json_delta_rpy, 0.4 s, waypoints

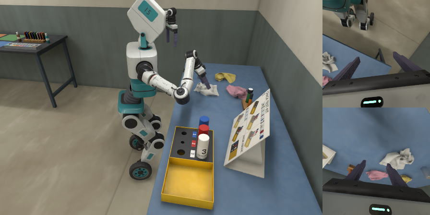R 474 -218 140, 47 6 -88, -15 99 -2, 80. L 314 343 257, 0 0 -100, -31 95 0, 128. Base. Camera 13 -1537 888, 9 82 -57, 99 -12 -1

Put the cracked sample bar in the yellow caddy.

{"right": {"position": {"x": 34.5, "y": 153.3, "z": -1.1}, "rotation": {"roll": -0.3, "pitch": 5.7, "yaw": 14.5}, "grip": 0.65}, "left": {"position": {"x": 0.1, "y": -0.4, "z": 0.2}, "rotation": {"roll": -0.1, "pitch": 0.0, "yaw": 0.0}}, "base": {"forward": 0.1, "left": 0.0, "turn_left": 0.0}}
